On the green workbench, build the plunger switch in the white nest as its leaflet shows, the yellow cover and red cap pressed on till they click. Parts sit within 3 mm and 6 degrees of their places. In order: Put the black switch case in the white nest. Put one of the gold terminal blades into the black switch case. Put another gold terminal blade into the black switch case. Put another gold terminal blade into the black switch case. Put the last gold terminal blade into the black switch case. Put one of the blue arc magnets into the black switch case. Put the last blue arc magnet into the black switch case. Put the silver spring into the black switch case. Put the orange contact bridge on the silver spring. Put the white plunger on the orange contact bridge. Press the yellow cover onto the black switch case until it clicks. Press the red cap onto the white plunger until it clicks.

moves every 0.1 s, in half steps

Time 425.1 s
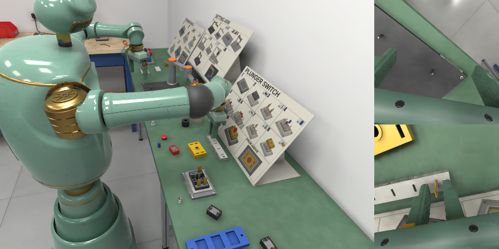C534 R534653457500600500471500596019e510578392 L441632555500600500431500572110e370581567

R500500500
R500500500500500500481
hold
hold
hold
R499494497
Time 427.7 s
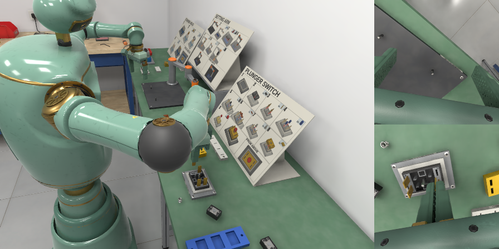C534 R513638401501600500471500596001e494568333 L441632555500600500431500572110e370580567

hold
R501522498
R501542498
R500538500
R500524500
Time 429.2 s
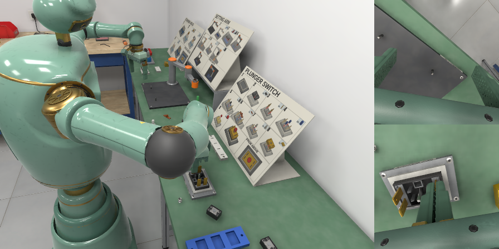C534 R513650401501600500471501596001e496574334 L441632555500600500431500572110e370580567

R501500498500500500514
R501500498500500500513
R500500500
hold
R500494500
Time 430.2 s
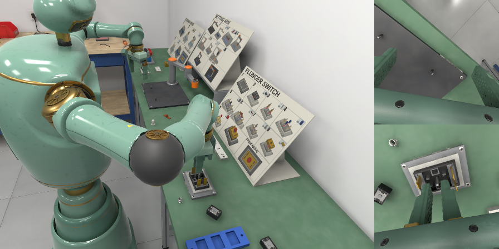C534 R516641392501600500479500598014e490572326 L441632555500600500431500572110e370580567

R534490405500520500513
R535494404499520502500
R535496404497520501500
R535500404498520499500
R533502403498522499500
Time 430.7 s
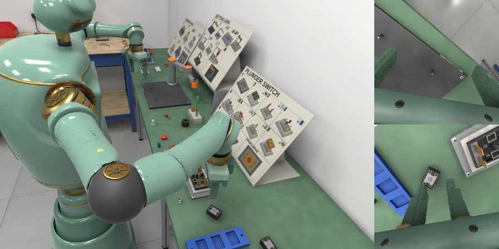C534 R526639366500600501498499600027e476579314 L441632555500600500431500572110e370580567

R533504403498522499500
R534506405498520499500
R535508404498520499500
R534512405498520499500
R530516414498522499500
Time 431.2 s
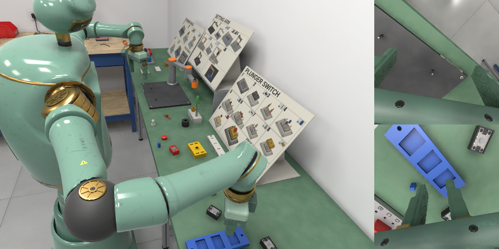C534 R534641342500600500516499599027e469583309 L441632555500600500431500572110e370580567

R526518426498522499500
R520522447498518499500
R512526468498514499500
R505518485498508499500
R500506496500504500500
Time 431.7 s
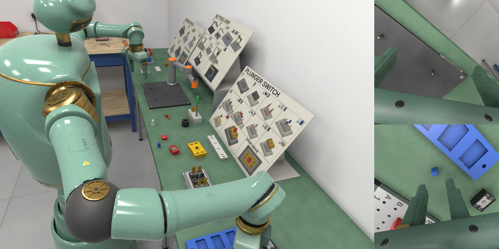C534 R539647327500600500532500595027e469583310 L441632555500600500431500572110e370580567

hold
hold
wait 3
R499498502
hold
hold
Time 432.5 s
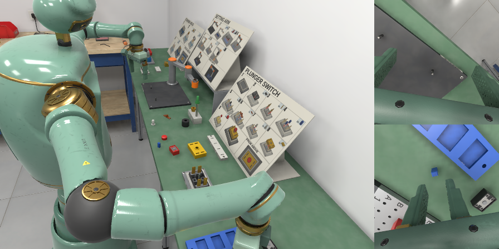C534 R539647328500600500533500594027e469583310 L441632555500600500431500572110e370580567

R500500500
hold
R497510501500498500500
R496528500500496500500
R494536499500496500500
R496534500
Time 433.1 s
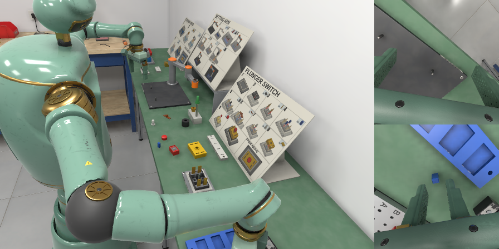C534 R538652328500600500531500595027e470584310 L441632555500600500431500572110e370580567

R500524500
R500514500
R499506502
hold
hold
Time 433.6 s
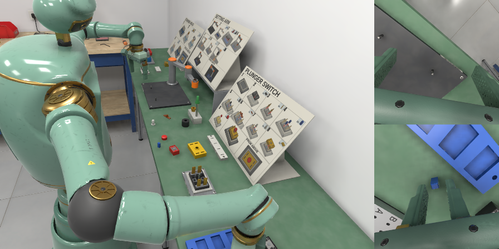C534 R538656328500600500531500595027e470584310 L441632555500600500431500572110e370580567

R498500499500500500473
hold
hold
R500498500
R500494500
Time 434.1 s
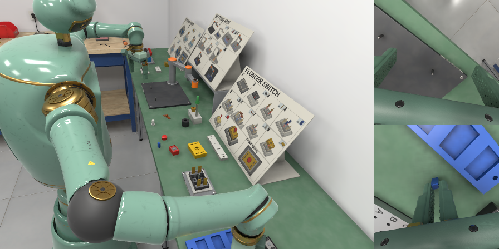C534 R538656328500600500531500595009e470584310 L441632555500600500431500572110e370580567

R500474504500496500500
R495452513500490500500
R489440539500484500500
R483440565500480500500
R478450588499478502500
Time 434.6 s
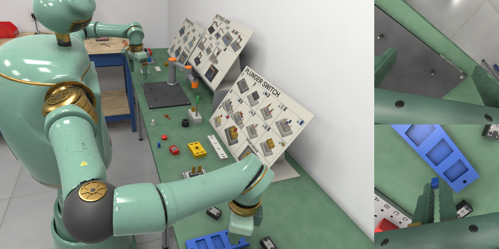C534 R536643338501600500518500598009e469583309 L441632555500600500431500572110e370580567

R477464598499478502500
R475474604500478500500
R474478605502478501500
R473484607501478503500e543472531 Le500502500
R475490608502478501500
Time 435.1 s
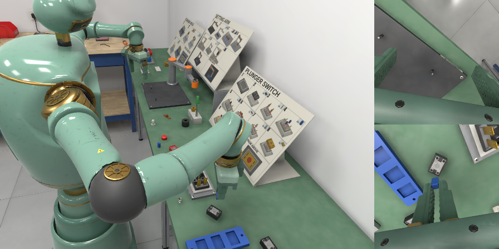C534 R530637364501600499499501600009e478579315 L441632555500600500431500572110e370580567

R475494608502480501500
R472500605502480501500
R476504597502478501500
R479510586502478501500
R484520563502480501500e534492539
